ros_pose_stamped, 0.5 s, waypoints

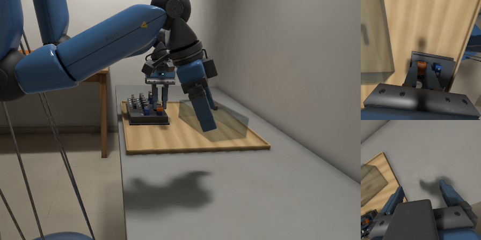R 472 -221 938, 41 -1 -91, -29 -95 -12, 94. L 431 159 845, 0 -14 -99, -100 0 0, 21. Base. Camera 272 -781 1121, 23 92 -32, 97 -22 7
right_pose: {position: {x: 0.4721, y: -0.2211, z: 0.9383}, orientation: {x: -0.965, y: 0.155, z: -0.210, w: 0.029}}
right_gripper: {position: 0.0940}
left_pose: {position: {x: 0.4309, y: 0.1587, z: 0.8452}, orientation: {x: 0.704, y: -0.707, z: 0.051, w: 0.049}}
left_gripper: {position: 0.0213}
base: {forward: 0.0000, left: 0.0000, turn_left: 0.000}

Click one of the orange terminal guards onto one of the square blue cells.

right_pose: {position: {x: 0.4719, y: -0.2210, z: 0.9382}, orientation: {x: -0.965, y: 0.155, z: -0.211, w: 0.029}}
left_pose: {position: {x: 0.4303, y: 0.1590, z: 0.8451}, orientation: {x: 0.704, y: -0.707, z: 0.050, w: 0.049}}
left_gripper: {position: 0.0413}
base: {forward: -0.0001, left: 0.0001, turn_left: 0.000}
